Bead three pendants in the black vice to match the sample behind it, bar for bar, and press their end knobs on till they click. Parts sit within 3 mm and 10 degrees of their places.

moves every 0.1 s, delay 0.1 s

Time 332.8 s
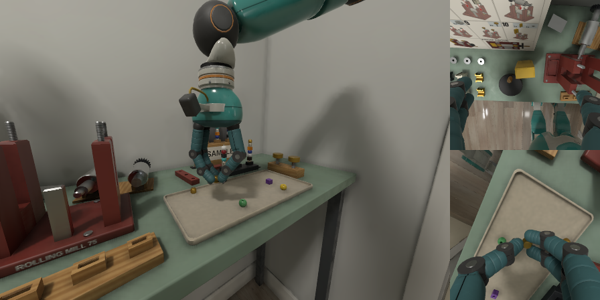C511 R498522321500600500411500545001t500490645i512507646m488509647e569434329 L395467282500600501583500555126t500575645i512426647m488426647e385426210 E466510

R512482549500514499500t500507497i500495498m500492497
R512485549501514499500
R513488551501515500500
R514490552501515500500e503501499
R513493552500514499500
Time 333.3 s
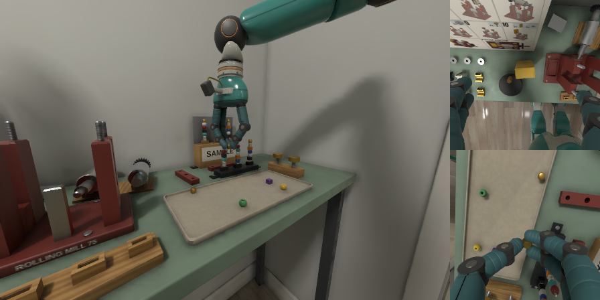C511 R505513348500600499427500568001t500490645i512507646m488508647e575436327 L395467282500600501583500555126t500575645i512426647m488426647e385427210 E466510

R512495551500514500500t500506497i500496498m500494497
R512499545501512500500t500505498i500497499
R510501537501510500500
R505501521501506499500t500506498
Rm500495498
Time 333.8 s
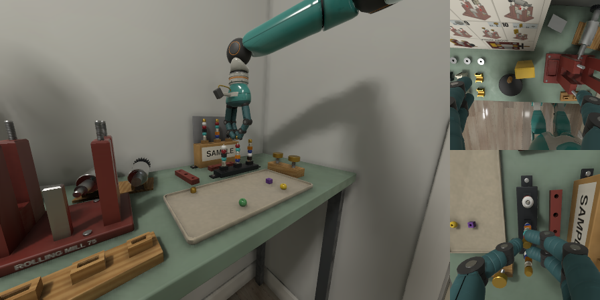C511 R512511372500600499444501583002t500489645i512507646m488508646e572438330 L395467282500600501583500555126t500575645i512426647m488426647e385426210 E466510

R500500500
hold
R500501499
R500503495500500501500
R500506492
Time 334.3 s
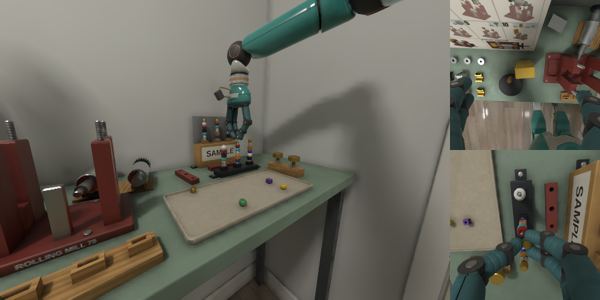C511 R511512371500600500444500583002t500489646i512508646m488508646e572439329 L394467282500600501583500555126t500575645i512426647m488426647e385426210 E466510

R500506494
R500505498
R500504500
R500503500
hold
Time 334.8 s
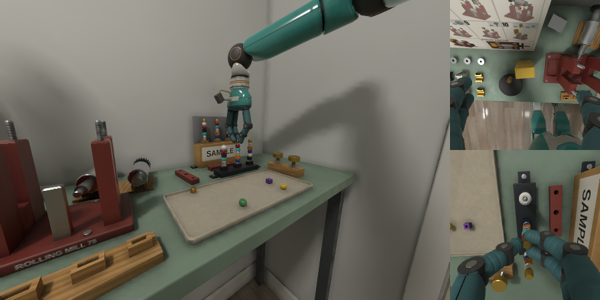C511 R511514370500600500444500583002t500489646i512508646m488508646e573439330 L394467282500600501583500555126t500575645i512426647m488426647e385426210 E466510

hold
Rt500504498i500498499m500496498
Rt500501500i500499500m500499500
Rt500499500i500501500m500501500
R500501500t500498500i500502500m500502500
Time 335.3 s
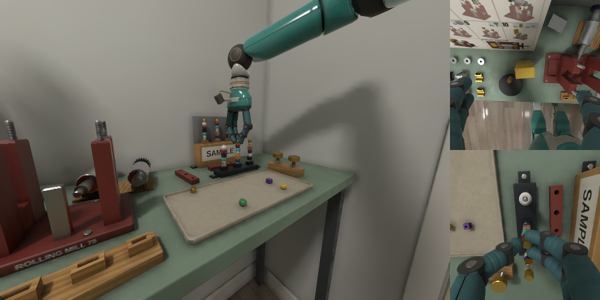C511 R511514370500600500444500583003t500488646i512508646m488509646e573439330 L395467282500600501584500555126t500575645i512426647m488426647e385426210 E466510

Rt500497500i500504500m500503500
Rt500496500i500504500m500504500
Ri500504500
Rt500499500i500503500
hold
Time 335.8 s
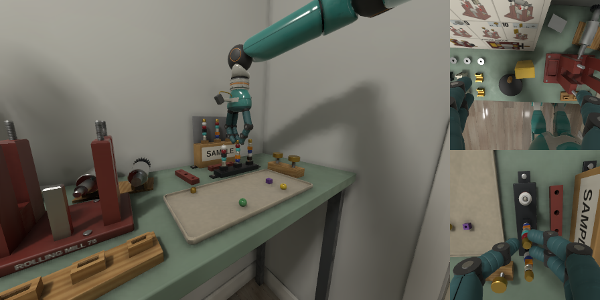C511 R511514370500600500444500583012t500484646i512513646m488514646e573439330 L395467282500600501583500555126t500575645i512426647m488426647e385426210 E466510

Rm500501500
Ri500501500
hold
R500499500
R500499499
R501499499
R501497499
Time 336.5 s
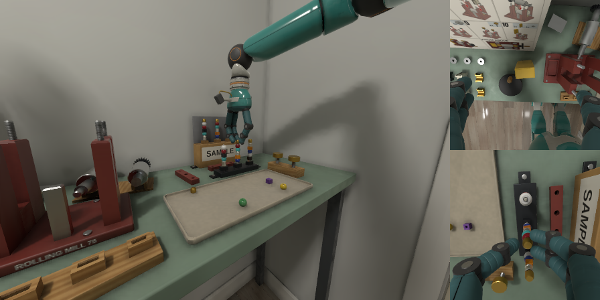C511 R512514369500600500444500583013t500484646i512514646m488514646e573439329 L394467282500600501583500555126t500575645i512426647m488426647e385426210 E466510

R500494500e500495498
R501491504
R502491507
R502495505
R501498502
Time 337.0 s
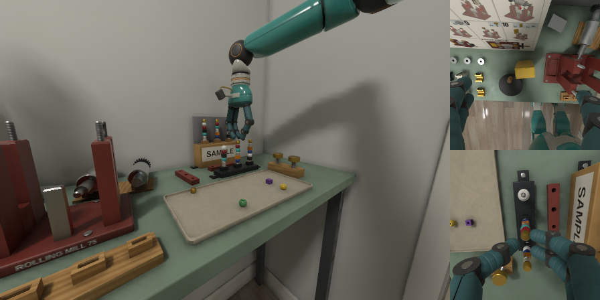C511 R512511371500600500444500583013t500484646i512514646m488514646e573438329 L395467282500600501584500555126t500575645i512426647m488426647e385426210 E466510

hold
hold
Rt500505499i500497500m500496500
Rt500506499i500496500m500495500
Rt500506500
Rt500505500i500496500m500495500
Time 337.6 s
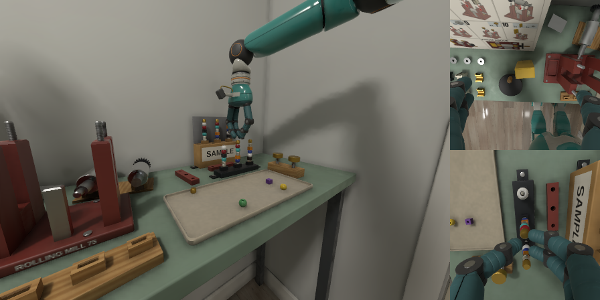C511 R512510371500600500444500583003t500490645i512511646m488510647e573438329 L395467282500600501583500555126t500575645i512426647m488426647e385426210 E466510

Rt500504500i500496500m500495500
Rt500504500i500496500m500495500
Ri500496500m500496500
R500501500t500501500i500500501m500499500
R500503501501500500500t500504498i500498499m500497498
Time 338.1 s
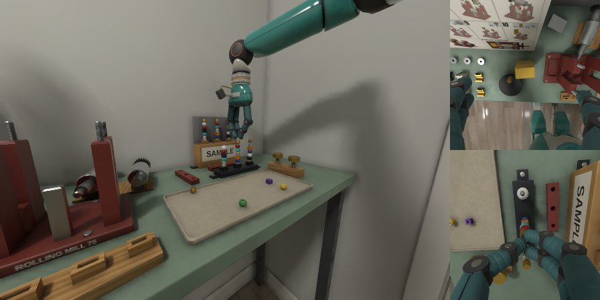C511 R512511371500600500444500583000t500494646i512507647m488505647e573438329 L395467282500600501583500555126t500575645i512426647m488426647e385426210 E466510

R500504501t500508497i500495498m500494498
R500504500t500509496i500494497m500493497
R500504500t500505498i500497499m500496499
R500505500t500504498
R501506500
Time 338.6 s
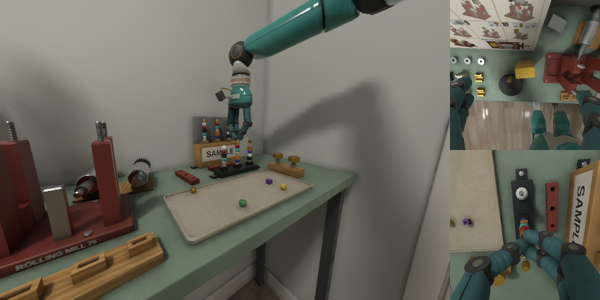C511 R512512372500600501444499583000t500496645i512506646m488504646e573439329 L395467282500600501583500555126t500575645i512426647m488426647e385426210 E466510

R501508500
R501509500
R501510500
R502510500
R502511500
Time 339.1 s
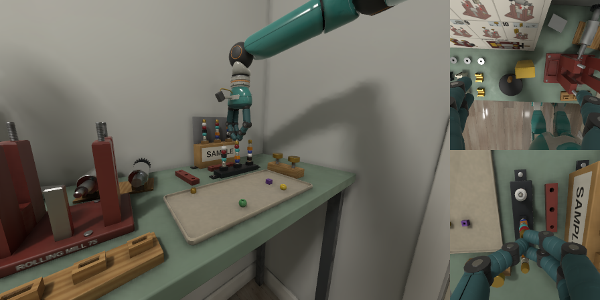C511 R512512372499600501444498583000t500496644i512506646m488504646e573439329 L394467282500600501583500555126t500575645i512426647m488426647e385427210 E466510

R502513500499500499500
R502514500
hold
hold
R503511500
R504509500
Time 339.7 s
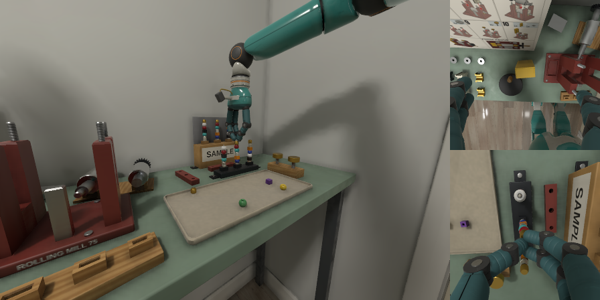C511 R511512372498600501444498583000t500496645i512506645m488504646e573439330 L395467282500600501583500555126t500575645i512426647m488426647e385427210 E466510

R503507500
R502505499
R502503499
R502501500
R501499500
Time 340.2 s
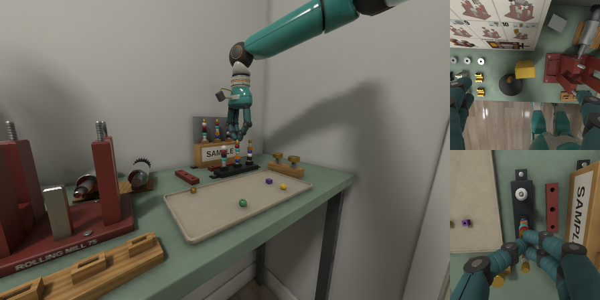C511 R512512372499600501444499583000t500495645i512505645m488504646e573439329 L394467282500600501583500555126t500575645i512426647m488426647e385426210 E466510

R501497500
R505492497
R510489495t500505498i500497499m500496498
R508493496t500506498i500496499m500495498
Rt500507497i500495498
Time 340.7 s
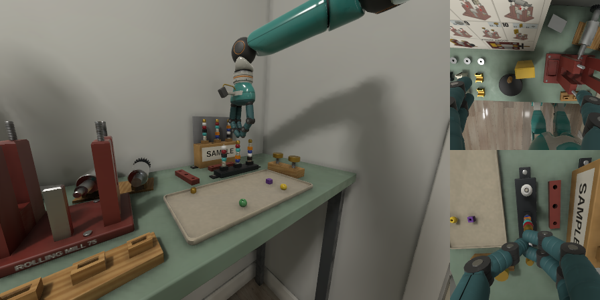C511 R516508370500600501444499583000t500496645i512505646m488504646e577438328 L395467282500600501584500555126t500575645i512426647m488426647e385426210 E466510

R500500500t500506497i500496498
Rt500504498i500497499
Rt500505498i500497499
Rt500501499i500499500m500498499
Rt500501500
Ri500499500
Rt500502499
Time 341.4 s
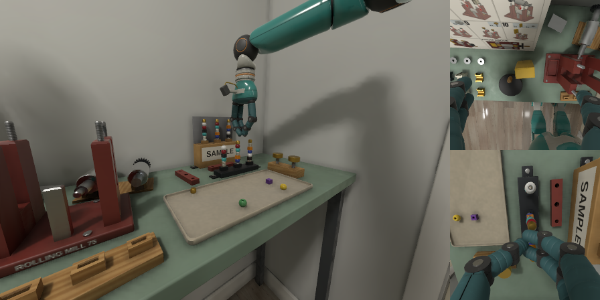C511 R515508370500600501444499583000t500495645i512505646m488504646e577438328 L394467282500600501583500555126t500575645i512426647m488426647e385426210 E466510

Rt500501499m500498499
hold
Rt500502499
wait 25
R499500499500499500500
R496500495500495500500t500501499i500500499m500500499
R493499491500490500500t500496500i500504500m500504500e498496499
R490499488500485500500t500490500i500508500m500509500e497495499
R487499485500482500500t500489501i500509501m500510501
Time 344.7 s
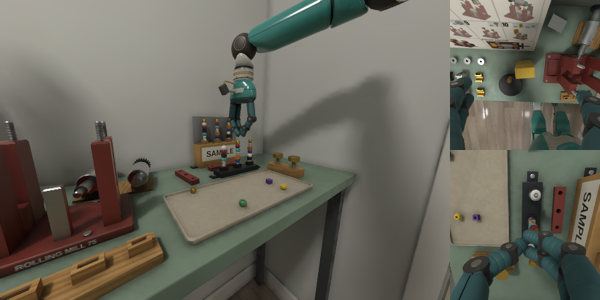C511 R513508367500600501433499574000t500492645i512508646m488507646e576437327 L395467282500600501583500555126t500575645i512426647m488426647e385426210 E466510

R487501484500481500500
R487502484500481500500m500504500
R487502484500482500500t500499500
R487502484500482500500
R487503484500482500500
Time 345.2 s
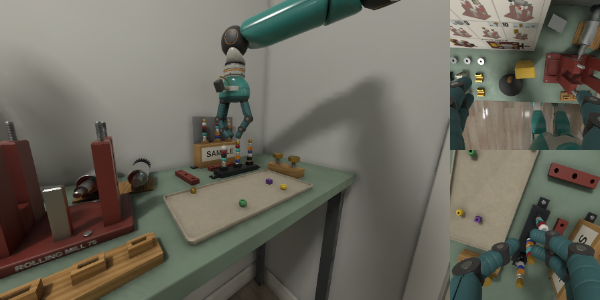C511 R505509358500600501411500546013t500484646i512514647m488514646e574437328 L395467282500600501583500555126t500575645i512426647m488426647e385426210 E466510

R487504484499481500500e492497501
R487504484499481500500
R487504484500482501500
R487506485500482501500
R488506485500482500500
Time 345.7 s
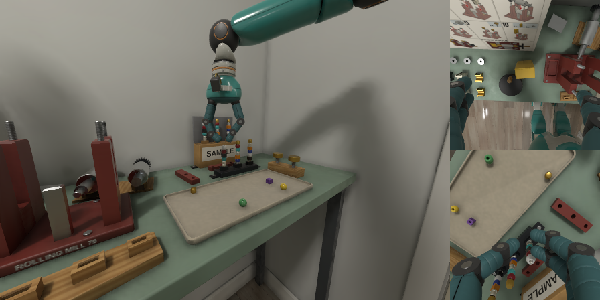C511 R498512348499600500400499509013t500484646i512514647m488515646e569436329 L395467282500600501583500555126t500575645i512426647m488426647e385426210 E466510

R487507485500481500500
R487508485500481500500
R488508485500481500500e488498502
R489509485500482500500
R488510486500482500500
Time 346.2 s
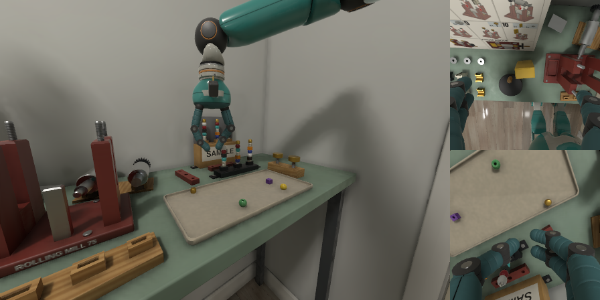C511 R491516340500600500404500474013t500484646i512514647m488515646e563436331 L395467282500600501584500555126t500575645i512426647m488426647e385426210 E466510

R489511486500481500500
R489511487500482500500
R490512488500482500500
R491514489500481500500
R491516489499482500500e488504503
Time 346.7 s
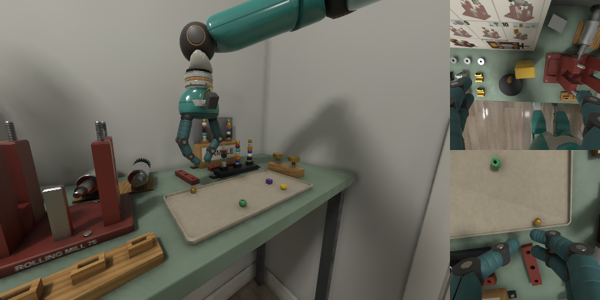C511 R486523334500600500417500445013t500484646i512514647m488515646e557439333 L395467282500600501584500555126t500575645i512426647m488426647e385426210 E466510

R492517491500482501500e488503502
R494518493500482501500
R496516495500484500500
R498513497500487500500
R499507499500493500500
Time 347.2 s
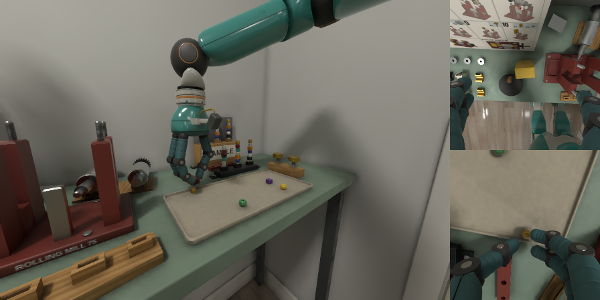C511 R483532330500600500439500421013t500484646i512514647m488515646e551442335 L394467282500600501584500555126t500575645i512426647m488426647e385426210 E466510

R500503499
hold
hold
R500505501
R500509501
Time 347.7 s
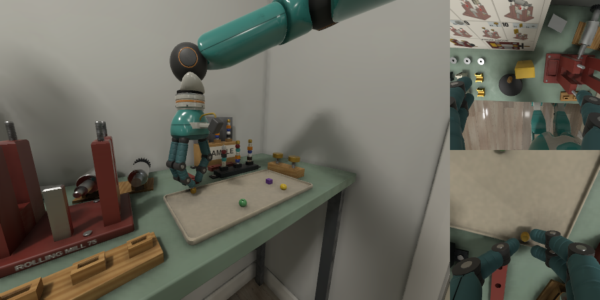C511 R483533330500600500439500421013t500484646i512514647m488515646e551443335 L395467282500600501584500555126t500575645i512426647m488426647e385426210 E466510

R500511501
R500511501
R500508500
R500505500
hold
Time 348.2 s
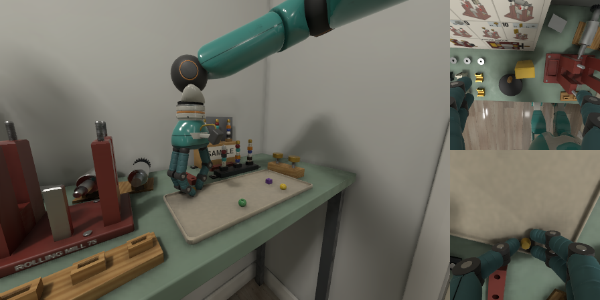C511 R483537330500600500439500421013t500485645i512514647m488514646e550445336 L395467282500600501583500555126t500575645i512426647m488426647e385426210 E466510

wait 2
Rt500505500i500495500m500496500
hold
Rt500505500i500494500m500496500
Rt500505500i500494500m500495500
Rt500500499i500494500m500499500
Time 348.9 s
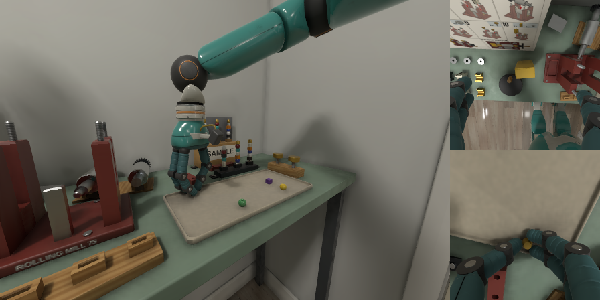C511 R482537330500600500439500421004t500489646i512508647m488513647e550445336 L395467282500600501583500555126t500575645i512426647m488426647e385426210 E466510

Rt500502499i500499499m500498499
Rt500505498i500498498m500495498
Rt500509497i500497498m500493498
Rt500509496i500496498m500492497
hold
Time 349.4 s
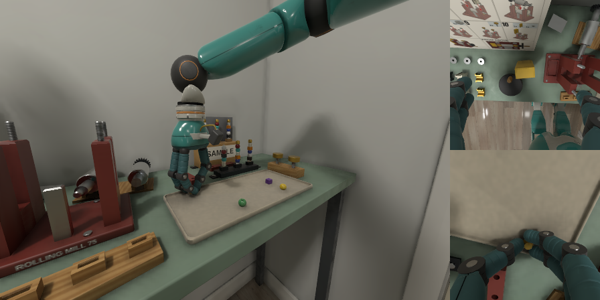C511 R482537330500600500439500421001t500491645i512506646m488512647e550445336 L395467282500600501583500555126t500575645i512426647m488426647e385426210 E466510

Rt500507497
hold
hold
R500500501
R500497501500501499500
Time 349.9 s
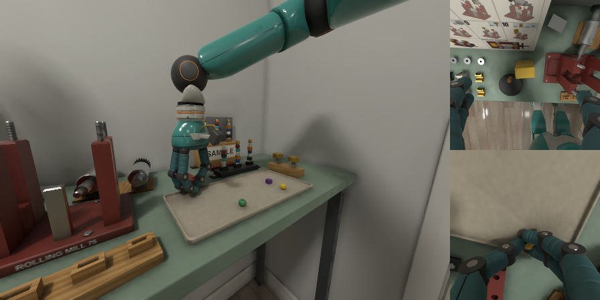C511 R482537330500600500439500421000t500492645i512504645m488512647e550445336 L395467282500600501583500555126t500575645i512426647m488426647e385426210 E466510

R501491501500506500500i500499500m500490496
R501486502500511500500t500504498i500502501m500492497
R502482504500515500500
R503480506500518500500t500504499e506487495
R504480508500518500500
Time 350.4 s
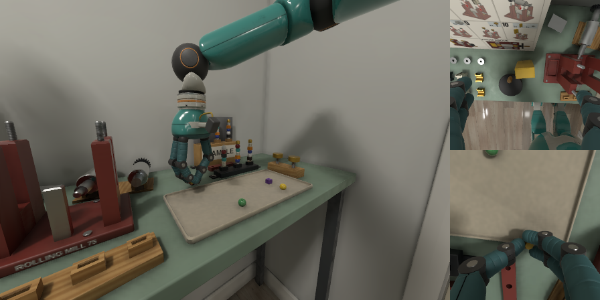C511 R483530332500600500424500436000t500491645i512505645m488512647e553441334 L395467282500600501584500555126t500575645i512426647m488426647e385426210 E466510

R505481510500519500500
R506483512499519499500
R506483513500519499500
R506484514500519500500
R507486515500518500500
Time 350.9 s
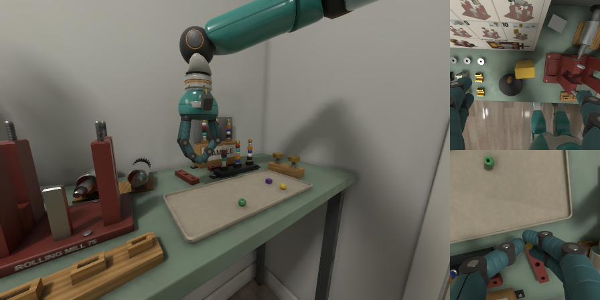C511 R487520339500600500406500467000t500491645i512505645m488512647e558438332 L394467282500600501583500555126t500575645i512426647m488426647e385426210 E466510

R508488517500518500500
R509489517500519500500e509496497
R509490518500519500500e507495497
R509491518500519500500e507498498
R509493518500519499500e505500499
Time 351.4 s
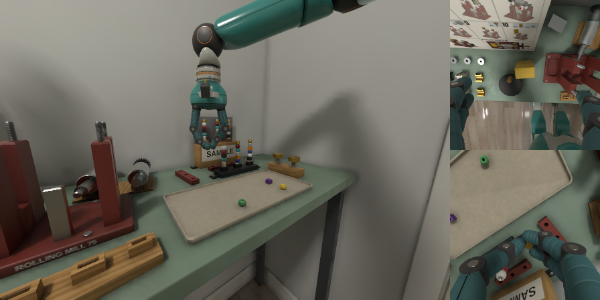C511 R491514348500600500400500502000t500491645i512505645m488512647e562436331 L395467282500600501583500555126t500575645i512426647m488426647e385426210 E466510

R510494519500519499500e505498498
R510494519500518500500
R510496519500518500500
R509497520501519500500
R509498520501519500500
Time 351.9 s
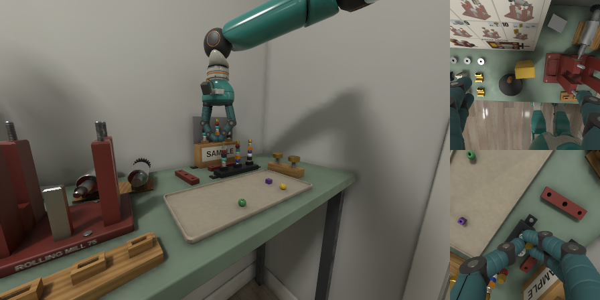C511 R497511360500600500408500540000t500491645i512505645m488512647e565436331 L395467282500600501583500555126t500575645i512426647m488426647e385426210 E466510

R509500517500516500500
R507501514500513500500
R504501508500507499500
hold
R500500500500500500500
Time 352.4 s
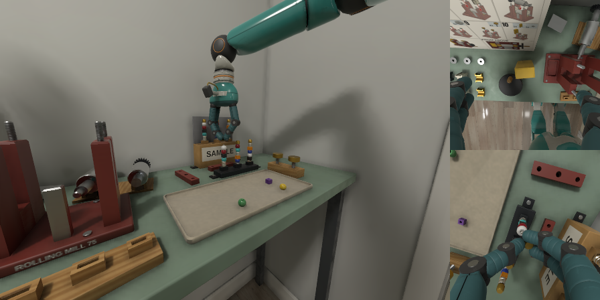C511 R500511365501600500416501554000t500491645i512505645m488512647e565437331 L394467282500600501583500555126t500575645i512426647m488426647e385426210 E466510

hold
R500501499
R501504494i500502501m500491496
R503506490
R502506493500500501500
R501504497t500504498i500497499m500496499e501498499
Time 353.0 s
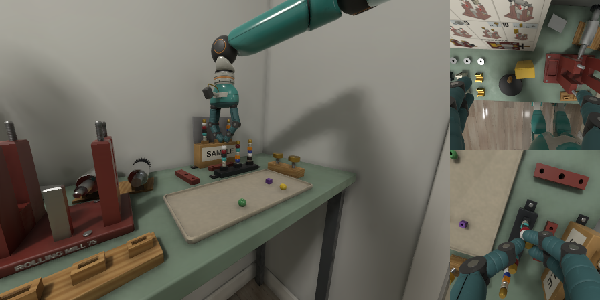C511 R500513362500600500416500554000t500493644i512506646m488508645e567438331 L395467282500600501584500555126t500575645i512426647m488426647e385426210 E466510

R500504499500500500500t500502499m500500501
R500504500m500500501
Rt500502499i500497499m500499500
Rt500503499i500496499m500497500
Rt500504498i500496498m500497499
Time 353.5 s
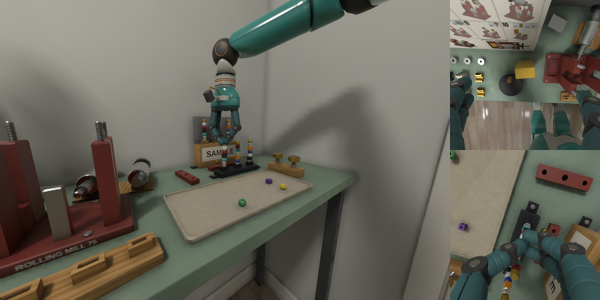C511 R501515362500600500416500554000t500495644i512505646m488506645e567437331 L395467282500600501584500555126t500575645i512426647m488426647e385426210 E466510

Rt500504498i500496498m500497499
Rt500504498i500495498m500497499
Rt500503499i500497499m500498500
Rt500499501i500500501m500502501
hold
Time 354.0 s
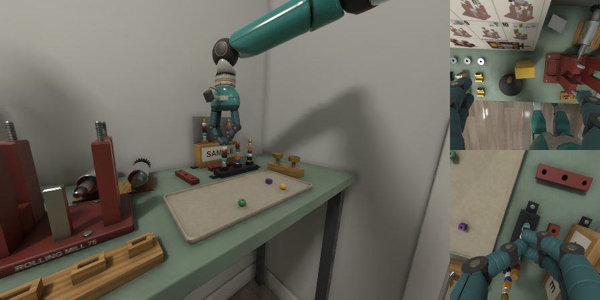C511 R500514362499600500416500554000t500495644i512505646m488506646e567437331 L395467282500600501584500555126t500575645i512426647m488426647e385426210 E466510

R500498500i500499500
R500494500t500502500i500498499m500499500
R500488500t500505498i500495498m500496499
R501485500500501500500t500506497i500494497m500495498
R503488504500507501500t500501500i500498499m500499500
R507494509500515502500
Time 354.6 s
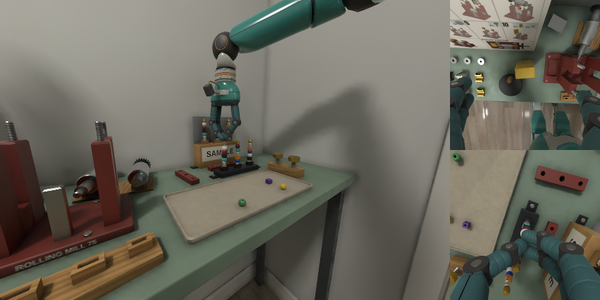C511 R501509362499600500417499556000t500496644i512504646m488505645e568436330 L395467282500600501583500555126t500575645i512426647m488426647e385426210 E466510

R509498512500519502500i500499500
R510499512500519502500
R509499511501519502500e506498497
R509499511501520502500i500498499
R509499511500519502500
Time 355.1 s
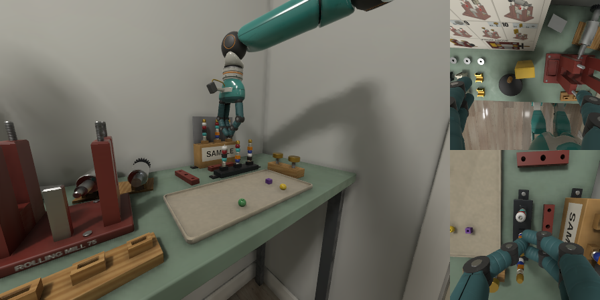C511 R505508368496600502441496581000t500495645i512504646m488506646e572436328 L394467282500600501583500555126t500575645i512426647m488426647e385427210 E466510

R510500511500519502500
R510500511500519502500i500498499
R509499512501519502500e508506500
R509500512501519502500
R510501511500519502500
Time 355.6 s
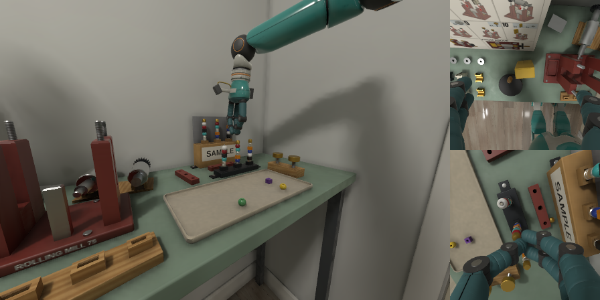C511 R511507374492600505474493596000t500495645i512504646m488506646e576438328 L394467282500600501583500555126t500575645i512426647m488426647e385426210 E466510

R510501511500519502500
R509500511501519502500
R509500511501519502500
R509501511500520502500
R509501512500520502500
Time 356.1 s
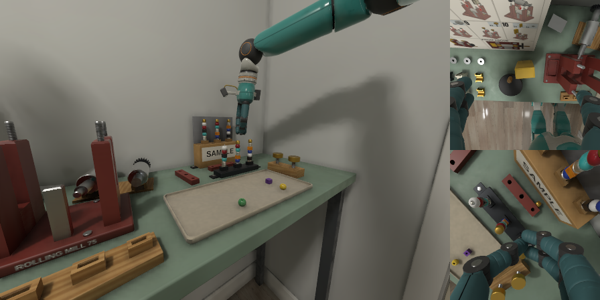C511 R516508381491599509515493599000t500495645i512504646m488506646e579440328 L395467282500600501583500555126t500575645i512426647m488426647e385426210 E466510

R509501512500519502500
R509501511501519502500e502499499
R510501511501519502500e501497499
R509501511500519502500
R509502511500519502500
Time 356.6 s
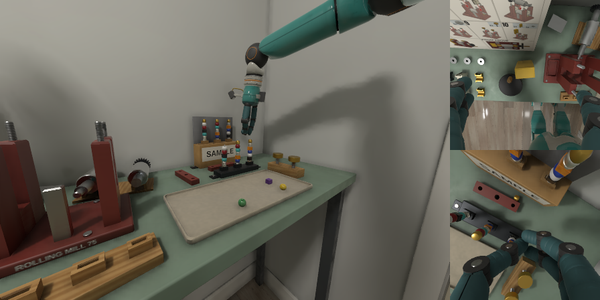C511 R521508387490599512546493589000t500495645i512504646m488506646e579440327 L395467282500600501583500555126t500575645i512426647m488426647e385426210 E466510

R509503511501519502500e504507501
R509502511501519502500
R509502511500519502500
R509502511500520502500
R509503511500519502500
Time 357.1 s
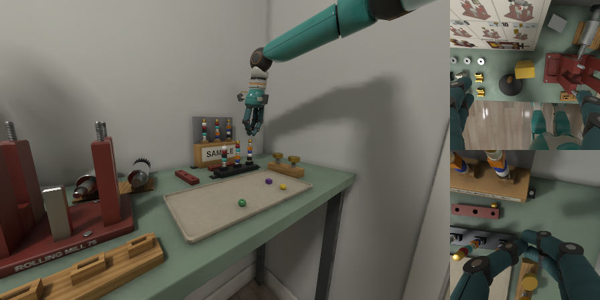C511 R526510393492598516575496566000t500495645i512504646m488506646e580442328 L395467282500600501584500555126t500575645i512426647m488426647e385426210 E466510

R509503511501519502500
R508503509501517501500
R506503508500514501500
R503502505500508501500
hold
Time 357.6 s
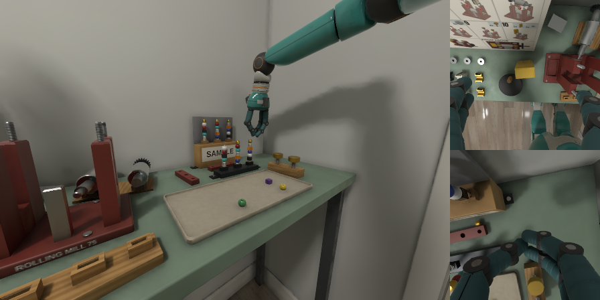C511 R530511398494598519592498540000t500495645i512504646m488506646e579443328 L394467282500600501583500555126t500575645i512426647m488426647e385426210 E466510

hold
hold
Rt500489504i500510504m500511504
Rt500459507i500543507m500537507
Rt500426496i500573497m500570498
Rt500419481i500582482m500582482
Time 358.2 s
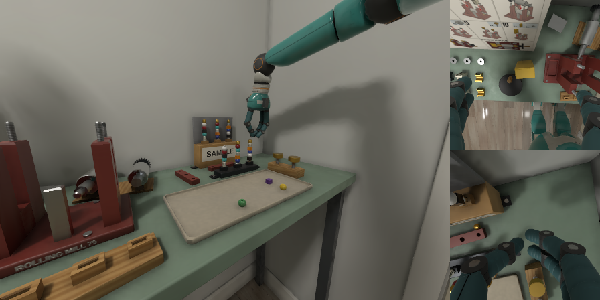C511 R530511398494598519592498540037t500473651i512526653m488526652e580443328 L395467282500600501583500555126t500575645i512426647m488426647e385426210 E466510

Rt500441476i500557480m500563477
Rm500534481
Rt500487490i500516489m500514489
Ri500509493m500506495
Ri500506495
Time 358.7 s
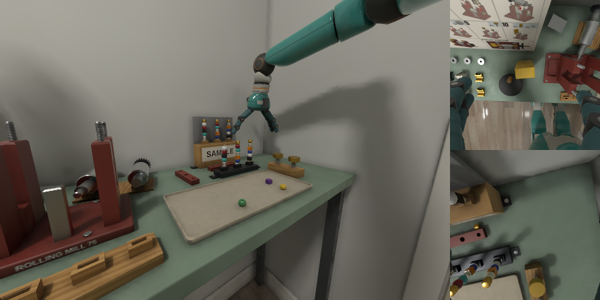C511 R530511398494598519592498540126t500401630i512599632m488600630e580443328 L395467282500600501583500555126t500575645i512426647m488426647e385426210 E466510

Rt500497497
Rt500504502i500496502m500495503
R499503499499503499500t500512510i500487508m500487509
R498506499498505498500m500488508
R496510499497506497500t500512510i500489507m500489507
